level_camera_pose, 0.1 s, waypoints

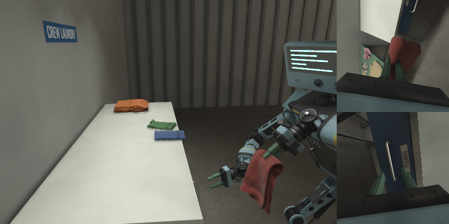R 228 777 1128, -94 24 -23, -24 -97 -4, 46. L 378 434 789, -71 71 -4, 70 71 3, 13. Base. Camera 1489, -1 29 96, 100 2 0
R557694532406524477476403496046 L594609447429571496570571503013 B500500500

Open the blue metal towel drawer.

R551698528404516476485401497046 L594609447429570496570571503007
